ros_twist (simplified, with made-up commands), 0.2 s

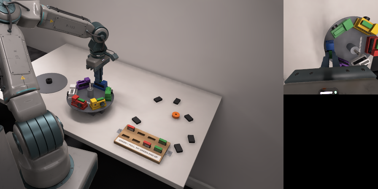R 521 4 110, -1 0 -100, -97 24 1, 9. Camera -363 -355 759, 78 14 -61, 23 -97 8

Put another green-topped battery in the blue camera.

twist: {linear: {x: -0.003, y: -0.004, z: 0.025}, angular: {x: 0.00, y: -0.01, z: 0.03}}
gripper: {position: 0.021}
